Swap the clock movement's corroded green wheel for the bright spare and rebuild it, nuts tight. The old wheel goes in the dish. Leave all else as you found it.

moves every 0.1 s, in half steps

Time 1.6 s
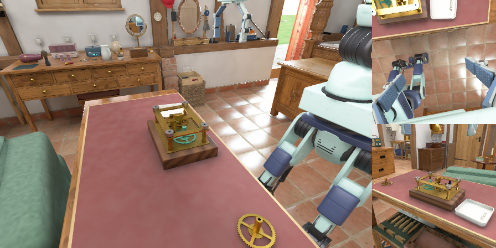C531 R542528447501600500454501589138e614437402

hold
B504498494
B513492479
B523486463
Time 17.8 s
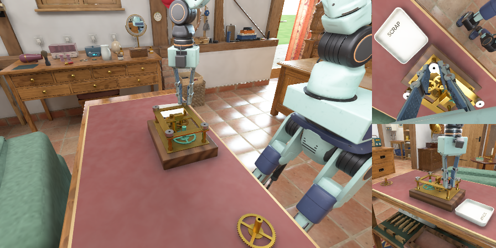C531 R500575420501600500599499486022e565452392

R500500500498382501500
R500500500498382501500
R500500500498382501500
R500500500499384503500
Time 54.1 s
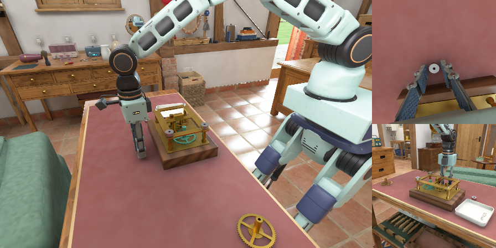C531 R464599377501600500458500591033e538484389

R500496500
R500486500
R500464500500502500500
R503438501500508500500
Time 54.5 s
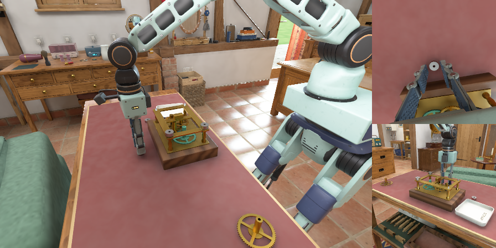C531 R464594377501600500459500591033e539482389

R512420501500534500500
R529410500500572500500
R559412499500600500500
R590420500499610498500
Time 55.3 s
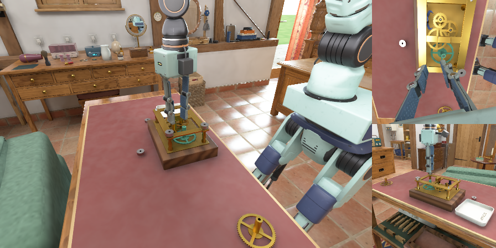C531 R499568378500600500586500551033e570451382

R610502505501616497500
R587502502501616497500
R555502501499616498500
R527500501499616498500
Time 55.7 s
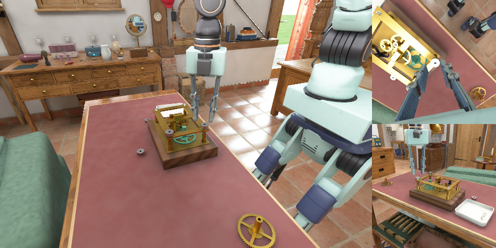C531 R514569379500600500598500478033e584444380

R509500500501602497500
R502502499501578497500
R499500498499546498500
R498500501500520500500
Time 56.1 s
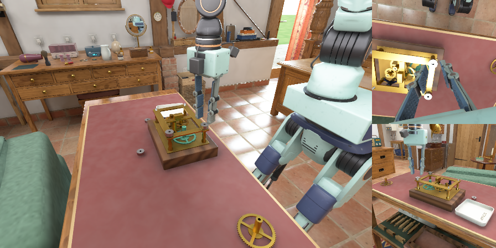C531 R515568379501600500567499426033e585444377

hold
hold
hold
R501508502
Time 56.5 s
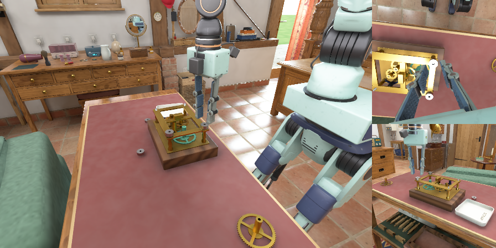C531 R515569379501600500567500425033e585445376

R500516504502500499500
R499524503
R500528500
R500522500
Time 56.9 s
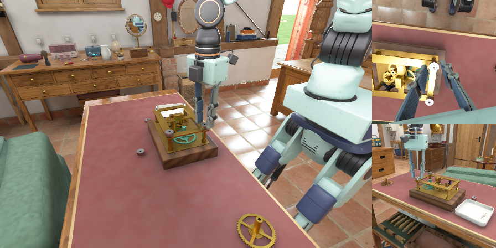C531 R515574379501600501566500425033e582446375

R500512500500500500481
R500504500
hold
hold
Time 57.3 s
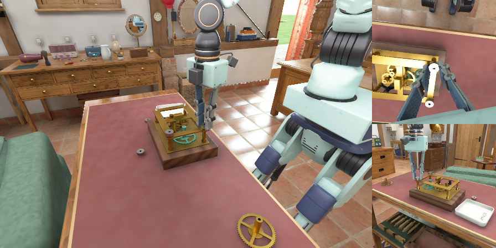C531 R515575379501600501566500425022e581447374

hold
hold
R500500500500492500500
R500500500500450500500
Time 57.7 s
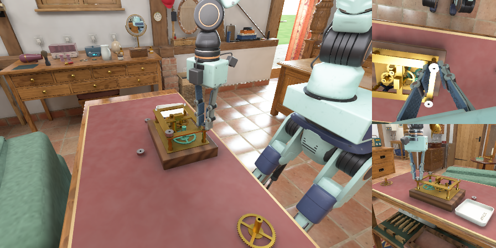C531 R515575379501600501568500427022e581447374

R500500500498406501500
R500500500498386501500
R500500500500382500500
R500500500500382500500
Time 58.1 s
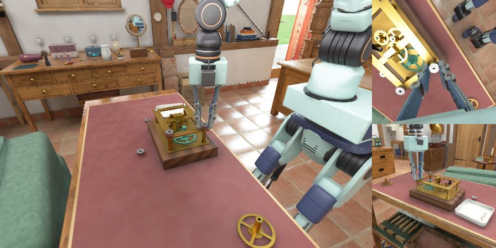C531 R516575379501600501600499508022e580446380

R500500500500382500500
R497500499499382498500
R497498499499382498500
R497498499500382500500
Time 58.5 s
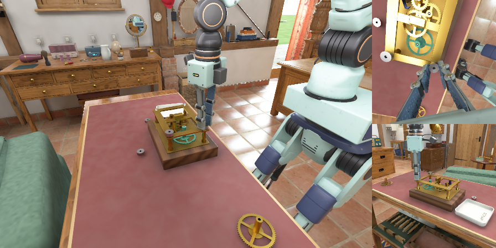C531 R516575379501600501565499576022e579445386

R497498499500384500500
R497498499500382500500
R497498499500380500500
R497498499500382500500
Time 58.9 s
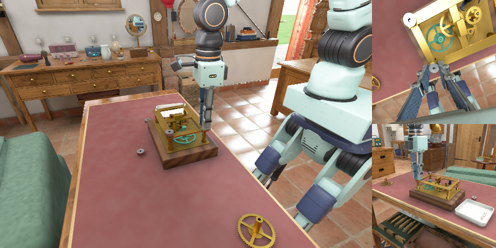C531 R516575379501600501471499596022e578445391

R497498499500380500500
R499500498500382500500
R498500496500382500500
R498500496499384498500
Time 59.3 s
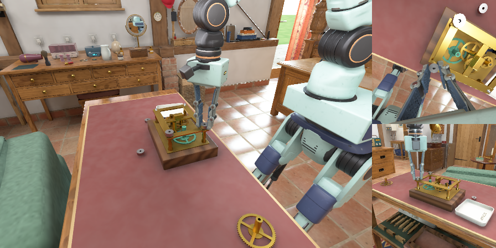C531 R516575379501600501407500538022e578445395

R498500496499382498500
R498500496500380500500
R498500496500386500500
R498500496500406500500
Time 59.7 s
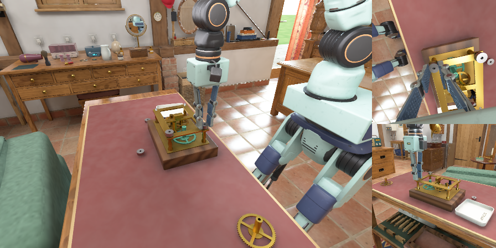C531 R516575379501600501411501454022e576445400

R498500496499430498511
R498500496499460498500
R499500498500486500500
hold
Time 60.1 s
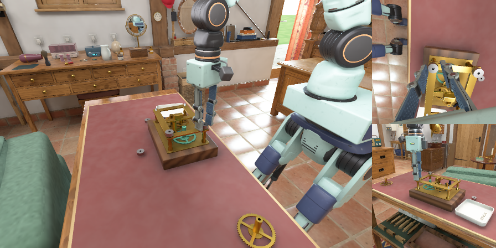C531 R515575378501600501426501433033e576445402

hold
R500500500
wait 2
R501500502500550500500
R501500502500600500500
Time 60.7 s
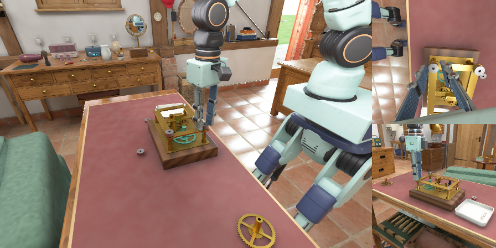C531 R515575378501600501422501437033e576445401

R502500499498616501500
R500500500499618503500
R500500500500618500500
R500500500500618500500
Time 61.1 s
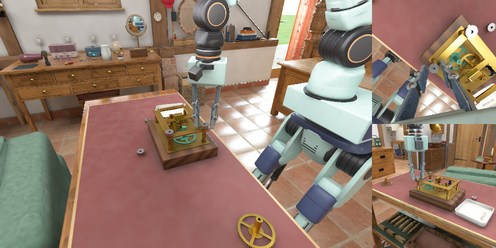C531 R516575379501600500405501530033e577445396

R500500500500618500500
R500500500500618500500
R500500500500618500500
R500500500500618500500
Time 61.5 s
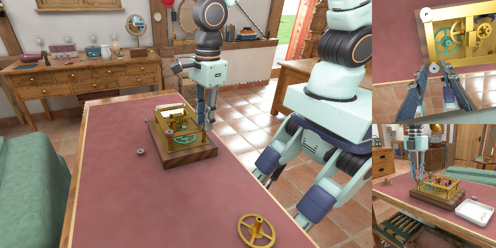C531 R516575379501600500464500593033e578445392

R500500500500618500500
R500500500501618502500
R500500500501618502500
R500500500500616500500
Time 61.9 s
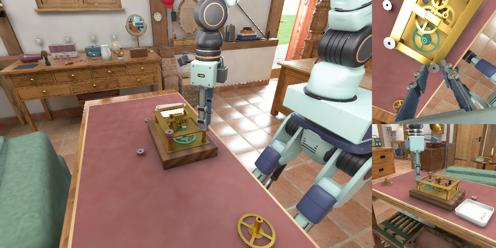C531 R516575379500600501550499586033e580445387

R500500500500618500500
R500500500500618500500
R500500500500618500500
R500500500500616500500
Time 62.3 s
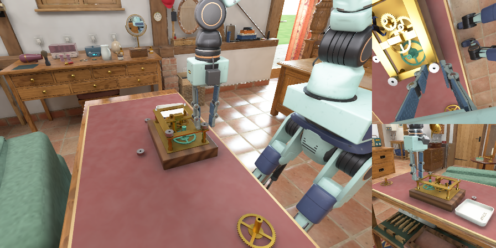C531 R515575379501600501599499515033e580445381

R500500500500618500500
R500500500500614500500
R500500500500592500500
R500502500500566500481
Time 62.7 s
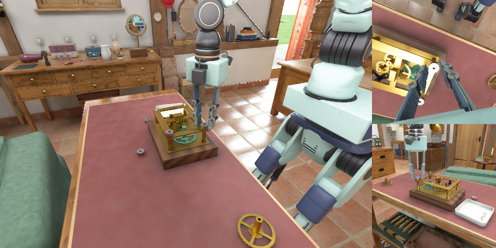C531 R515575379501600500579499439033e581446376

R501502502500538500500
R500500500500508500500
R500498500503456501500
R500498500501408502500
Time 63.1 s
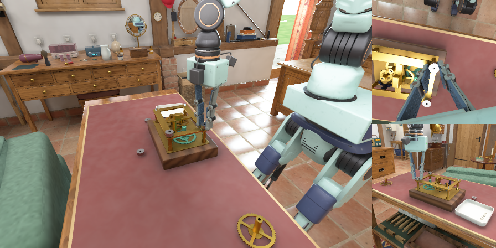C531 R515575379501600500571499430022e581446376

R500498500500384500500
R500498500500382500500
R500498500500380500500
R500498500500382500500
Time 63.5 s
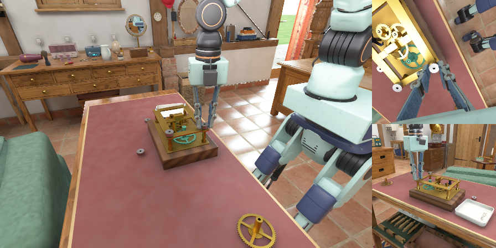C531 R516575379501600501600499508022e580445382

R500498500499382498500
R500498500499382498500
R500498500500382500500
R500498500500382500500
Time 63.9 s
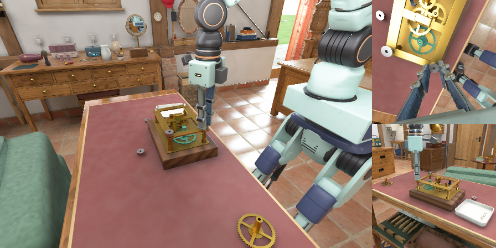C531 R516575379501600501547499588022e579445387

R500498500500382500500
R500498500500384500500
R500498500502382499500
R500498500502382499500
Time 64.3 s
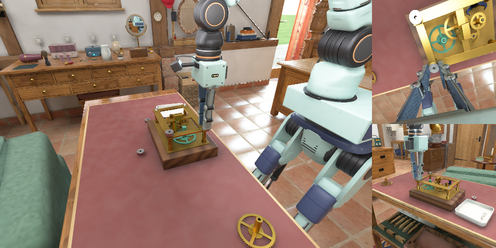C531 R516575379501600500471500596022e578444392

R500498500500382500500
R500498500500382500500
R500498500500382500500
R500498500502384499500
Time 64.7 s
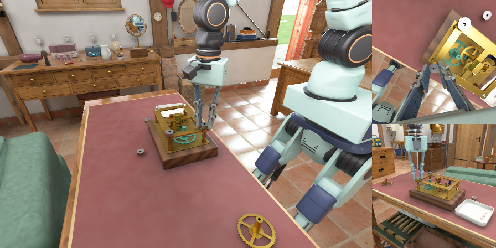C531 R516575379500600500404500528022e578444397

R499498498502380499500
R500498500499384498500
R500498500499406498500
R500498500500430500511
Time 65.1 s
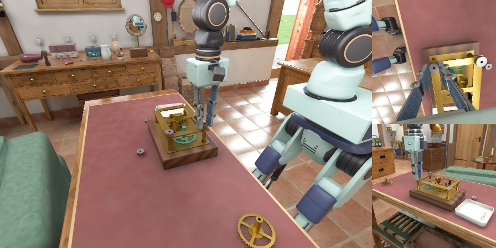C531 R516575379501600500411501454022e576445401

R500498500500460500500
hold
hold
R502502499500508500500
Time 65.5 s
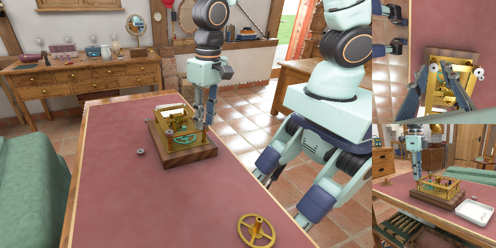C531 R516575379500600500425501433033e576445402

R502502499500550500500
R500500500500594500500
R500500500500614500500
R500500500500618500500
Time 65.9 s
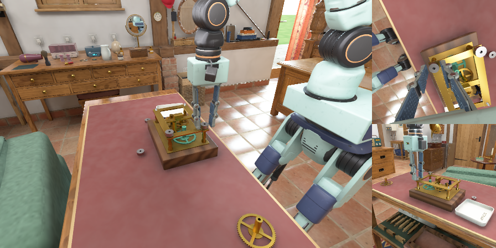C531 R516575379501600501401501485033e577445399

R500500500500620500500
R498498501500618500500
R498498501501618502500
R500500500501616502500
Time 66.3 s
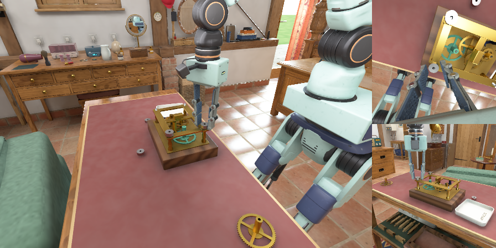C531 R516575379501600501420500560033e578444394

R502500499500618500500
R500500500500618500500
R500500500500620500500
R500500500500620500500
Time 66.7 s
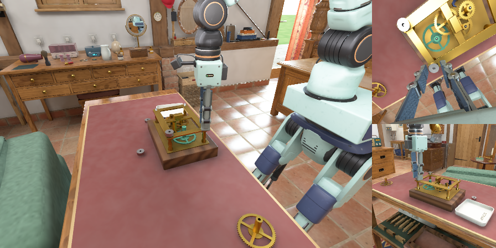C531 R516575379501600501508499600033e579444389

R500500500501618502500
R500500500501616502500
R500500500500620500500
R500500500500620500500
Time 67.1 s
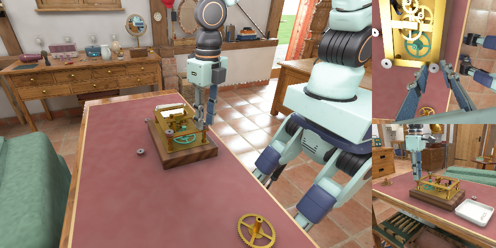C531 R516574379501600501583499556033e580445384

R500502500500616500500
R500502500500618500500
R500500500500618500500
R500500500501614502500
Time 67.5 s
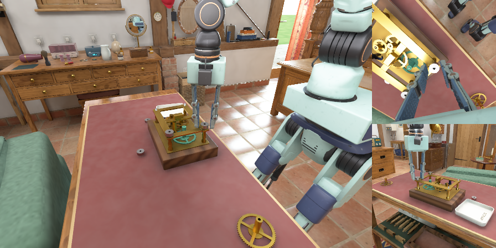C531 R515575379501600500596499471033e581446378

R500500500501590502500
R500500500500564500481
R500500500500538500500
R500500500500518500500
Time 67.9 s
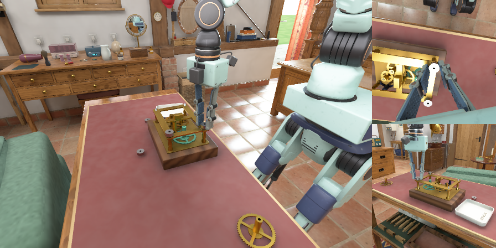C531 R515575379501600500568500427023e582447375

hold
hold
R500500500500450500500
R500500500500400500500
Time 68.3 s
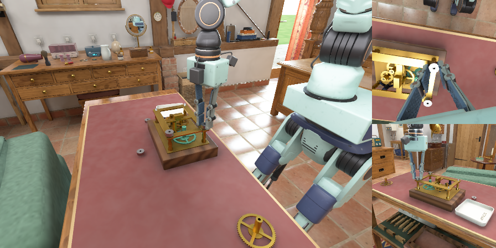C531 R515575379501600501577500436022e581446376

R500500500500384500500
R500500500500382500500
R500500500500382500500
R500500500500382500500
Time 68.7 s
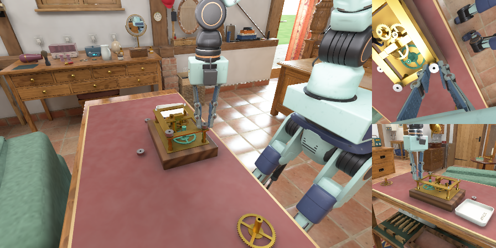C531 R516575379501600501598499518022e580445382

R500500500500380500500
R500500500500382500500
R500500500500384500500
R500500500500382500500
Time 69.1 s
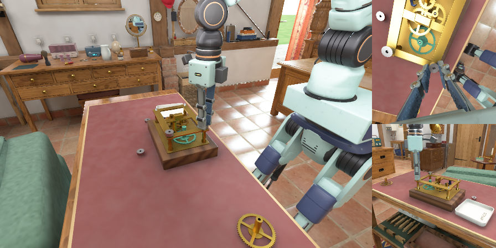C531 R516575379500600501547499588022e580444387

R500500500502382499500
R500500500502382499500
R500500500501382497500
R500500500501382497500
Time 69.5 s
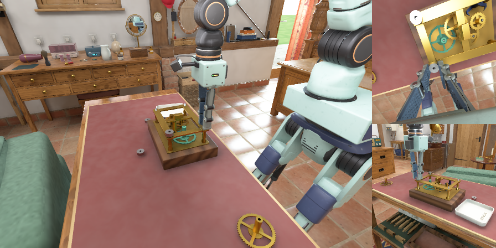C531 R516575379500600501471499596022e579444392

R500500500500382500500
R500500500500382500500
R500500500500382500500
R500500500500382500500
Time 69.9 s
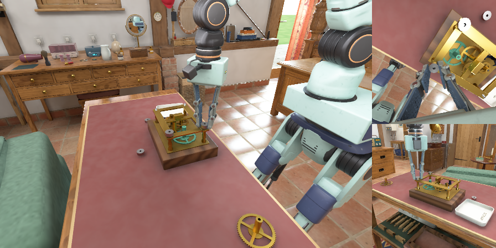C531 R516575379500600501404500527022e578444397

R500500500501382497500
R500500500501386497500
R500500500500404500500
R500500500500428500511
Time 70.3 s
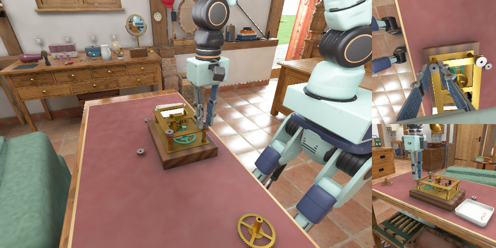C531 R516575379501600501411501454022e577445401

R500500500500462500500
R500500500500488500500
hold
R500500500500508500500
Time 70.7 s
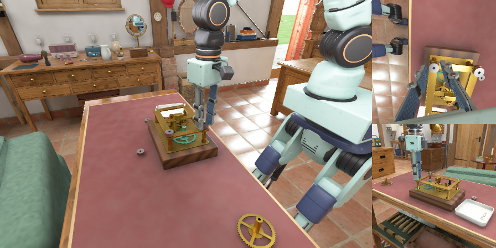C531 R516575379501600501425501433033e576445402

R500500500500550500500
R500500500498594501500
R499500498498614501500
R500500500500618500500
